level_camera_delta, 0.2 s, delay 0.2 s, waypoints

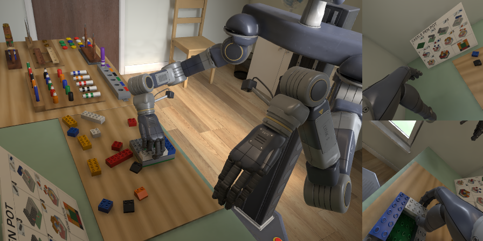R -16 661 781, -1 100 0, 48 0 -88, 26, tips 15 25 124, 24 66 125, 6 67 125, -10 43 56, -22 42 51. L 170 430 431, 0 100 0, 74 0 67, 96, tips 15 12 123, 21 -106 124, 4 -106 125, -13 -107 122, -28 -104 102. Base. Camera 718, 7 55 83, 99 -12 0

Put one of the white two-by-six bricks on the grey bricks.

R498501500500500500485t502524492i499487496m499489496r500500500l500500500 L500500500 B500500500
